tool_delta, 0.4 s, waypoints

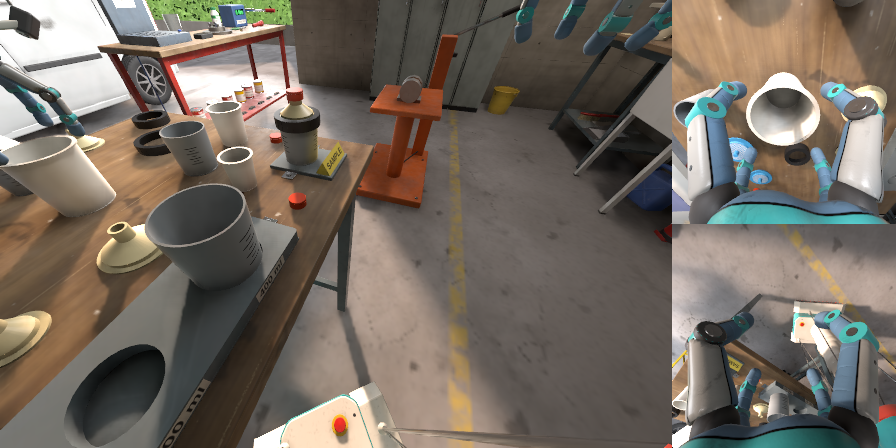R 260 30 312, -1 100 0, -36 0 -93, 86, tips 0 -50 123, 50 0 123, 0 50 123, -50 0 123. L -423 134 295, 0 100 0, 93 0 36, 103, tips 0 57 123, 58 0 123, 0 -59 123, -58 0 123. Base. Head -21 46. Camera 253, 0 72 69, 100 0 0

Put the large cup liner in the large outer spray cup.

R500500500500500500501t500500500i501500500m500501500r499500500 L501498524499500500473t500489500i488500500m500517500r508500500 B500500500
